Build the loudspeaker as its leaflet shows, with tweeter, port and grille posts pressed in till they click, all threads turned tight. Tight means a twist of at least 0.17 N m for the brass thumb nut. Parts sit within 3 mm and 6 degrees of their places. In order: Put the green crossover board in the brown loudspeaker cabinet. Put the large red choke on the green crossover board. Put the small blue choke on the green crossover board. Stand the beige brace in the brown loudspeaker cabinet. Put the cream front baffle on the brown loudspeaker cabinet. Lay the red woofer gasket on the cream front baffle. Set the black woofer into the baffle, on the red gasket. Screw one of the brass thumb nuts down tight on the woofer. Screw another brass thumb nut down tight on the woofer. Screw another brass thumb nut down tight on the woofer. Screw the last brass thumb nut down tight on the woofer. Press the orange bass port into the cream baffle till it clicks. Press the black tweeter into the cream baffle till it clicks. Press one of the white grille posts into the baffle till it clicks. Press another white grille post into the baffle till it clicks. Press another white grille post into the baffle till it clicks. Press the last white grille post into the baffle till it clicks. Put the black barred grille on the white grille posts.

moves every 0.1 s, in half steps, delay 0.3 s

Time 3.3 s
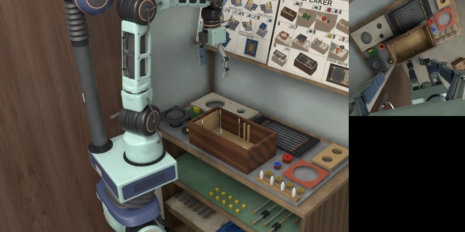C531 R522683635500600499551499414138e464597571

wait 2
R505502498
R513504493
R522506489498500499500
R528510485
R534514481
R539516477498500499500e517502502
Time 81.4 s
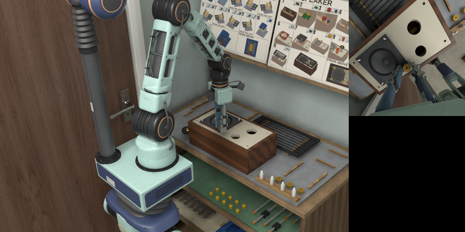C531 R527738624500600499552499415031e490602579

R500500500500392500500
R500500500499392502500
R500500500499392502500
R500500500500392500500
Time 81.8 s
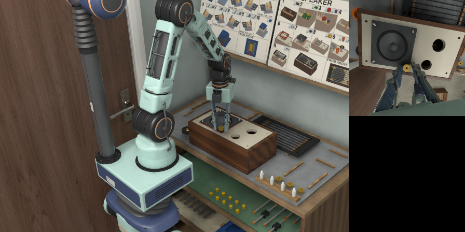C531 R527738624501600500598499479031e493603576

R500500500502392501500
R500500500500394500500
R500500500500392500500
R498500499500392500500
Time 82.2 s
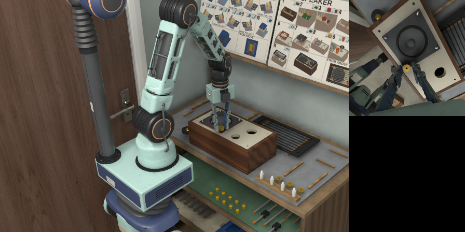C531 R527738624500600499577500564031e496603574

R500500500500392500500
R500500500500394500500
R500500500502394501500e525506481
R500500500502392501500
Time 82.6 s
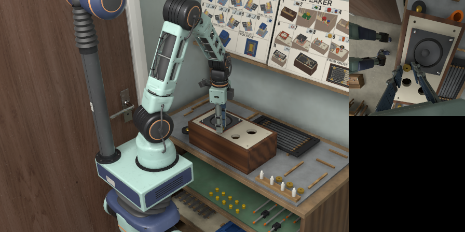C531 R527738624500600499517501599031e499603572

R501500498500396500500
R500500500500408500500
R500500500500432500488e529510479
R502500501500488500500
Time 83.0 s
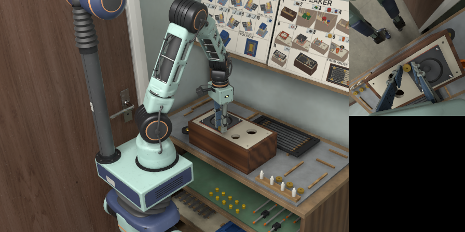C531 R527738624500600500441500581031e504605568

R500500500500544500500
R500500500500582500500
R500500500500600500500
R500500500500606500493
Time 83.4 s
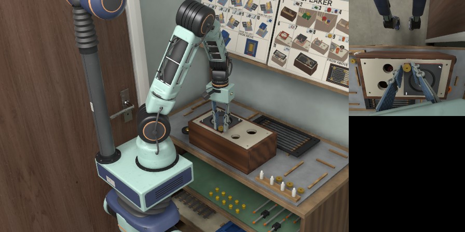C531 R527738624500600499420500559024e506605566

R500500500498608499504
R500500500498610499500
R500500500500606500500
R500500500500608500500
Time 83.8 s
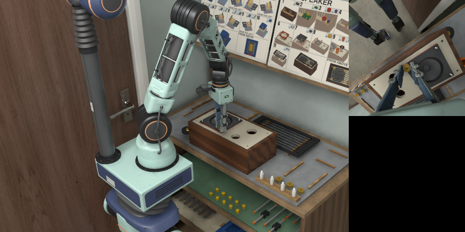C531 R527738624500600500491500600024e502604570

R500500500500608500500
R500500500500610500500
R500500500500608500500
R500500500498606499500
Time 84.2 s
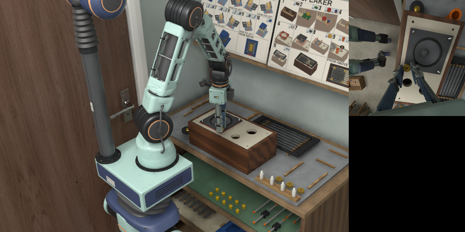C531 R527738624500600500565500576024e498603572

R500500500497608500500
R501500498500608500500
R501500498500606500500
R500500500500606500500
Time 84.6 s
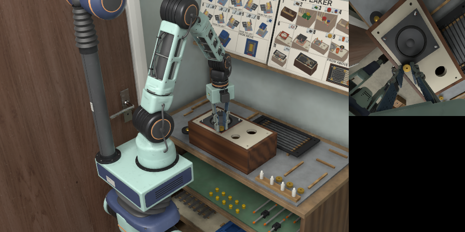C531 R527738624500600499600500504024e495603575

R500500500500608500500
R498500499500608500500
R498500499500610500500
R498500499500610500500
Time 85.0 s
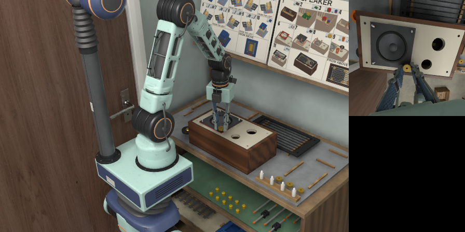C531 R528738624500600500573500432024e492603577

R498500499500606500500
R500500500500608500500
R500500500500610500500
R500500500500610500500
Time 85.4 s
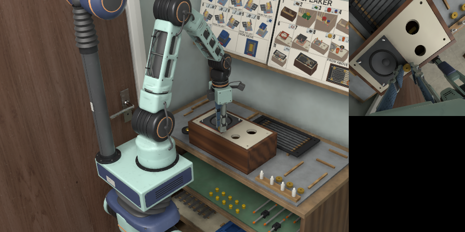C531 R528738624500600500502500400024e489602579

R500500500500608500500
R500500500500608500500
R500500500500606500500
R500500500500592500500
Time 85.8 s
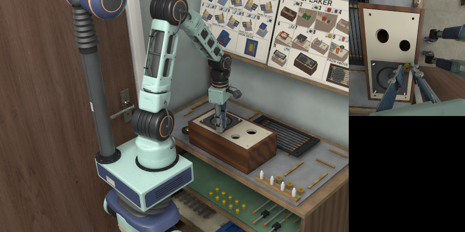C531 R528738624500600500436500423024e487603582

R500500500500574500500
R500500500500542500500
hold
hold
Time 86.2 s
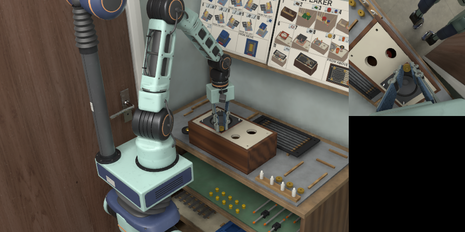C531 R527738624500600500400500491024e484603584

R500498500500500500510
R500498500500500500507
hold
hold
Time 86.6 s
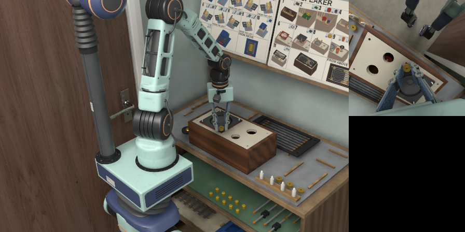C531 R527738624500600500400500497024e484603584

R500502500500496500500
R500502500500472500500
R500500500499442502500
R500500500500416500500
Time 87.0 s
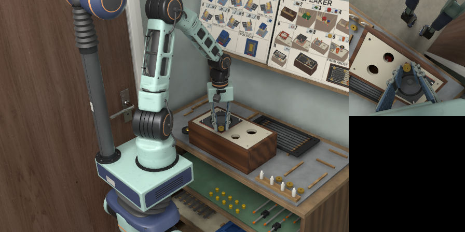C531 R528737624500600500400500496031e484603584

R500500500500400500500
R498500499500394500500
R500500500500392500500
R500500500500392500500
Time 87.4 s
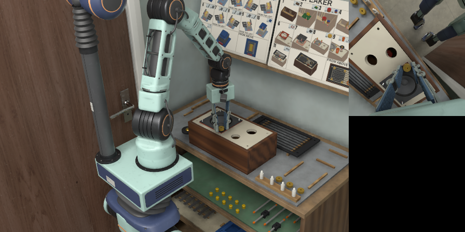C531 R527738624500600499413500451031e486603582

R502500501500392500500
R500500500500392500500
R500500500500392500500
R500498500500392500500
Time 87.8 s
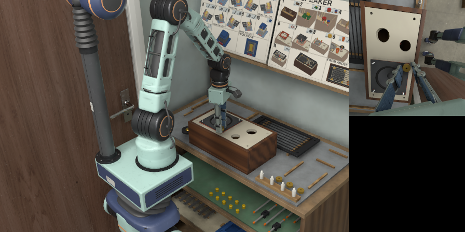C531 R527738624500600499484499401031e489602580

R500500500499390502500
R500500500499392502500
R500500500500392500500
R500500500502392501500
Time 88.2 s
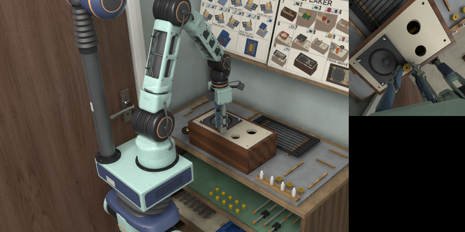C531 R527737624501600499552499415031e491602578

R500500500500390500500
R500500500500392500500
R500500500500392500500
R500500500500392500500
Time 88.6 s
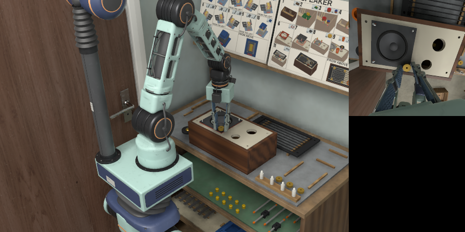C531 R527738624500600500598500479031e494603576

R500500500500392500500
R498500499500392500500
R500500500500392500500e523504483
R500500500500392500500
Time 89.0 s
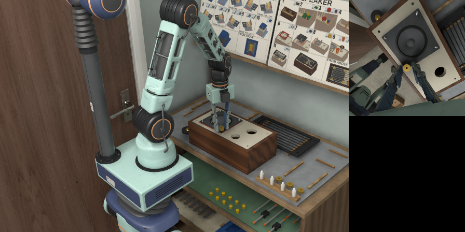C531 R527737624500600500583500555031e496603573

R502500501500392500500
R500500500500390500500
R500500500500392500500
R500500500500394500500
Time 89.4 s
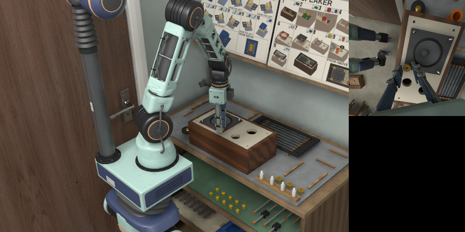C531 R527737624500600499517501598031e501604570

R500500500500396500500
R500500500500410500500
R500500500500432500488
R500502500499486502500
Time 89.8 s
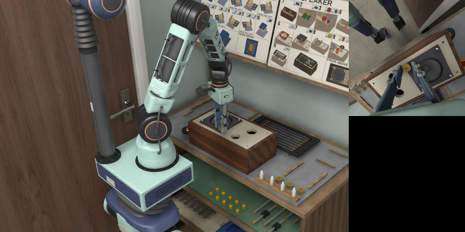C531 R527737624501600499441501580031e505605566

R500502500499544502500
R500500500500582500500
R500500500501600498500
R500500500500610500495
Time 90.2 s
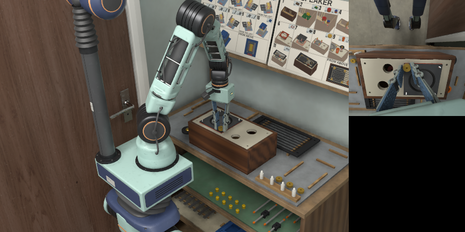C531 R527738624500600499424501565023e507606566

R500500500500608500500
R500500500500606500500
R500500500500608500500
R500500500500608500500
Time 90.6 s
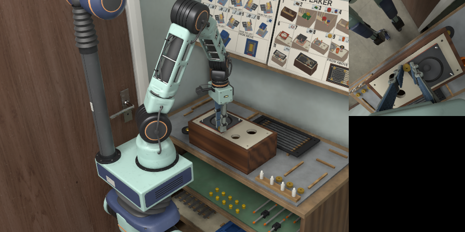C531 R527738624500600499481501598023e502604569

R500500500498610499500
R500500500498610499500
R500500500500606500500
R500500500500606500500
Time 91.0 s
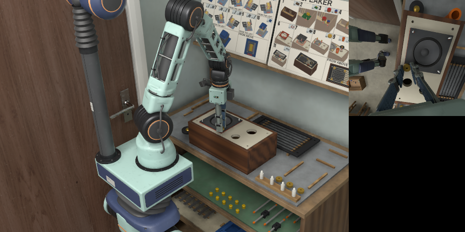C531 R527738624500600500558500582023e498603572

R500500500500606500500
R500500500500608500500
R500500500500608500500
R498500499500608500500
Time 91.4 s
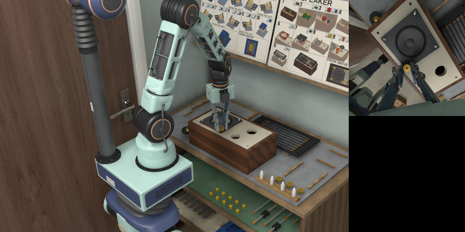C531 R527738624500600500599500515023e495603575

R498500499500608500500
R498500499500608500500
R498500499500608500500
R498500499500608500500
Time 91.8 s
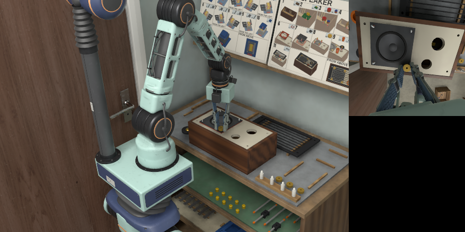C531 R528738624500600500579500439023e492602577

R498500499500606500500
R498500499500608500500
R498500499500608500500
R500500500500608500500
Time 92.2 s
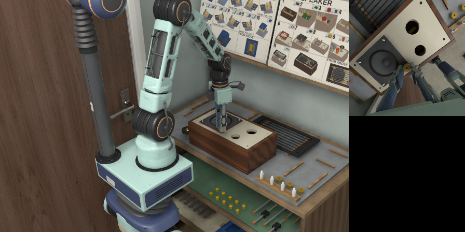C531 R528738624500600500501500400023e489602579

R500500500500608500500
R500500500500608500500
R500500500500606500500
R500500500500592500500
